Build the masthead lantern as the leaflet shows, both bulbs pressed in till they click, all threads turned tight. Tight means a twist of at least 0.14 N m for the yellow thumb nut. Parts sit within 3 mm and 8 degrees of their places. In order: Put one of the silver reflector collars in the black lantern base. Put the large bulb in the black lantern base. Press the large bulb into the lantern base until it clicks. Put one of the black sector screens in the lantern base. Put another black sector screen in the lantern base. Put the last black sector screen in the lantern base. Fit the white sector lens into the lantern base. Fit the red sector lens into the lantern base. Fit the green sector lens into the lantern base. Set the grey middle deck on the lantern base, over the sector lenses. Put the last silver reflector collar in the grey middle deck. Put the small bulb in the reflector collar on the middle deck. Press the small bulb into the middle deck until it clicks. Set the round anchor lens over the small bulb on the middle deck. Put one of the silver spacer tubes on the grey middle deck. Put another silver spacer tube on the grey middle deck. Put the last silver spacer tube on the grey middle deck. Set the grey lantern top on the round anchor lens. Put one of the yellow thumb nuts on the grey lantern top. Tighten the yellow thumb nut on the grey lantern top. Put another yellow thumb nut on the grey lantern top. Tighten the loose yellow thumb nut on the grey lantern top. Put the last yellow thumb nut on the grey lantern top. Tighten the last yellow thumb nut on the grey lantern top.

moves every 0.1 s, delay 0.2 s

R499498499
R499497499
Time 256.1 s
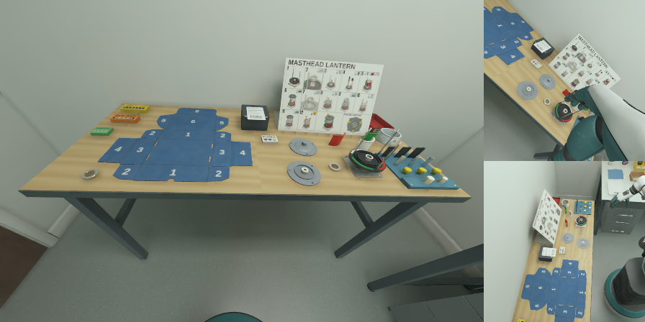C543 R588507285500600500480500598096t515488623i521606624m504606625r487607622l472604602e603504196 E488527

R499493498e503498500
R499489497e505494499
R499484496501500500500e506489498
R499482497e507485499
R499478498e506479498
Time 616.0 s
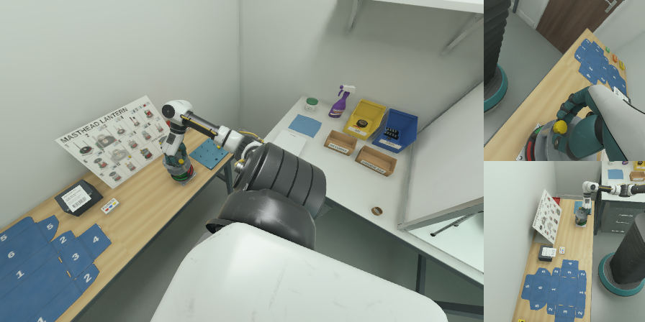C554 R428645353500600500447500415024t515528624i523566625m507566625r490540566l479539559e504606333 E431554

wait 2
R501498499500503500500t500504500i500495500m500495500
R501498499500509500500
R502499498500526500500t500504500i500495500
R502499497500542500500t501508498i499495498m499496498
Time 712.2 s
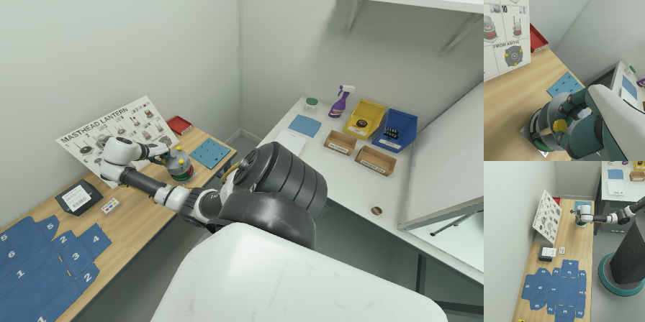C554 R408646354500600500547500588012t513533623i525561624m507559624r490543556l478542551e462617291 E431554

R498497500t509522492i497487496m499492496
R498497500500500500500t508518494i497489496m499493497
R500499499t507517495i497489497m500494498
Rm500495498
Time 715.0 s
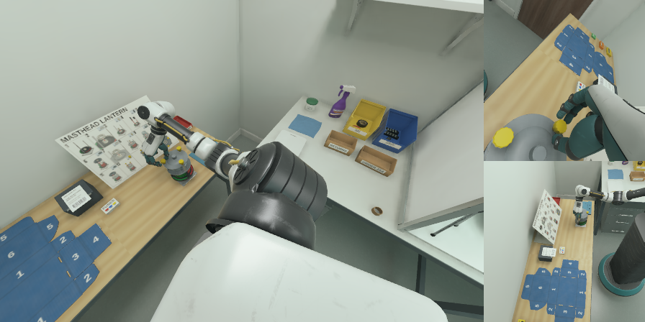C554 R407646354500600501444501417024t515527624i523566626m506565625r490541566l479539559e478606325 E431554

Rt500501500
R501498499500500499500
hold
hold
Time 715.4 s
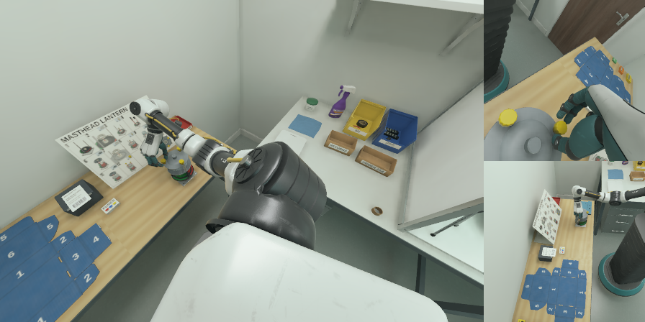C554 R408646354500600500463500407024t515527624i523566626m506565625r490541566l479539560e472603325 E431554

R500498498500503500500t500505500i500494500m500495500
R501498498500509501500
R503498498500526500500t500506499i500497499m500498499
R503498498500542500500t502521492i499492496m499493496r500500498l500501498
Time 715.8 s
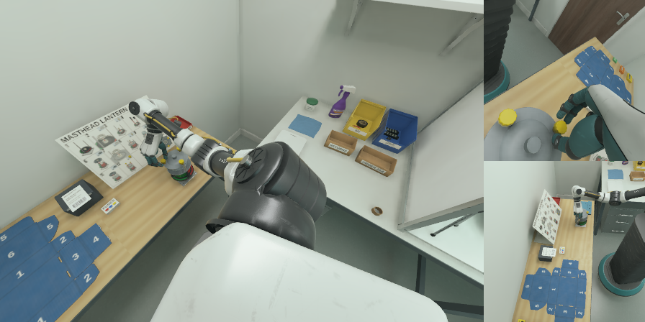C554 R408645354500600500462500408022t515528625i523565626m506564625r490541566l479539560e472603325 E431554

R502498497500551500500t503523492i499491496m499492496r500500497l501500497
R501498496500554501500t505528488i498487495m499488494l501501497
R500498496500554501500t508539479i497481492m499481490r500500497l501501497
R499497496500554501500r500500497
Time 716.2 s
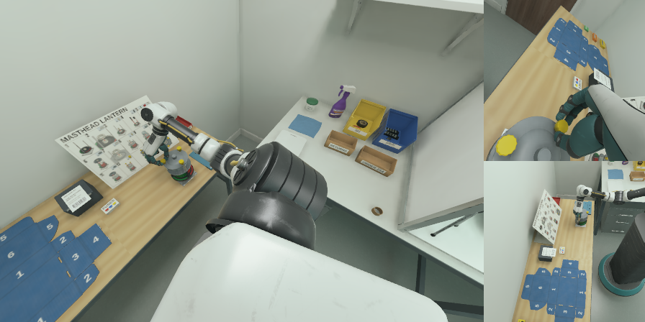C554 R408646354501600500423501436014t513533624i524561625m506561624r490541564l479539558e487610325 E431554

R498497496500555501500t508539479i496479491m501480490r500500497l500500498
R497497496501555501500t508537481m504486493r500500497l500500498
R497497496501555500500t507533484i497482493m502487494l500500498
R498497495500555500500t506528488i500484494m499490495r500501497l500501498
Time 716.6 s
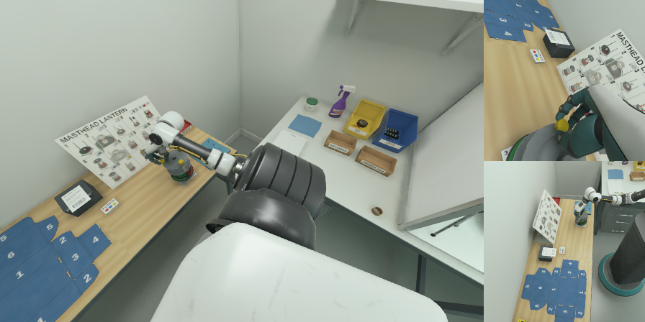C554 R408646354500600500400500505010t513534623i524561625m503558623r490541560l479540555e498619317 E431554

R497497496500554500500t506521492i500488496m501494497l500501498
R497498497500554500500t507515495i498491497m500496498
R497498497501555500500t507510497i498493498m500497499r499501499l500501499
R497497498501555500500t507509498i499494498
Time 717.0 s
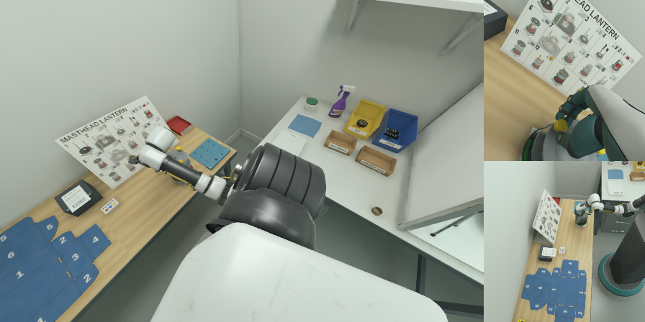C554 R408646354500600500430500571012t512534623i524561625m506560624r490541557l479541552e489627299 E431554

R496498498500555499500t507512497i498490497m500496499r499501499
R496498499500555499500t507519494i498487496m500493497
R498498499500554500500t507522492i498486495m500492497r500501500
R499497499501551500500r500501500
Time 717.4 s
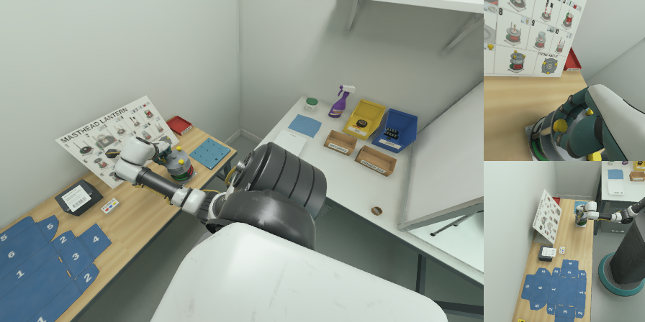C554 R408646354500600500497500600013t513532624i524562625m505560624r490542556l478542551e473624289 E431554

R499497499501534499500t507520493
Rt507519493i497488495m500494497
Rt508517494i497488496m500495498
Rt508516495i497489496
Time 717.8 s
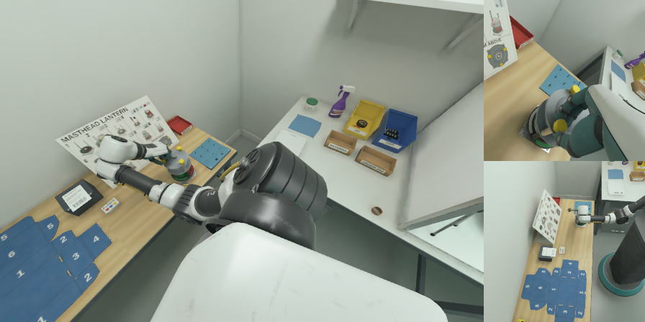C554 R408646354500600501558500582012t513533624i524561625m505559624r490543556l478542551e460615292 E431554

Rt508518494i498488496
R500498499
hold
hold
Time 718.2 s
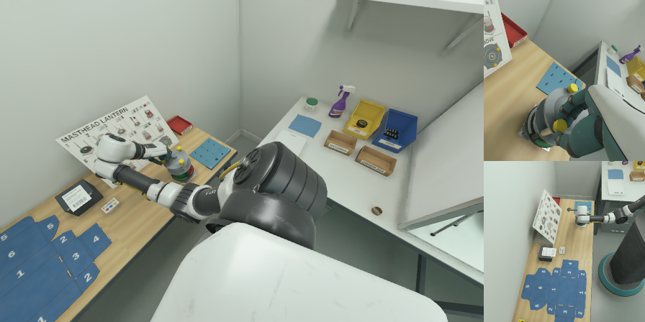C554 R408646354500600500560499580013t514533624i523562625m505559624r490543556l478542551e459615292 E431554

hold
R500498499500497500500t504511497i498492498m500497499
R499497499500491500500t501502500i500499500m500499500
R500498499500475500500t500498500i500502500m500502500
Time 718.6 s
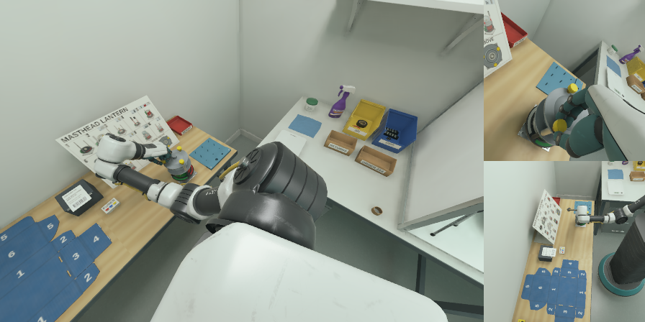C554 R408646354500600501560499580013t514532624i524562625m505559624r490543556l478542551e459615292 E431554

R501498499500458500500t500497500i500504500m500504500
R502498500500448500500
R502498500500445500500i500501500
R501498500500446500500t500499500m500502500r500499502l500499501
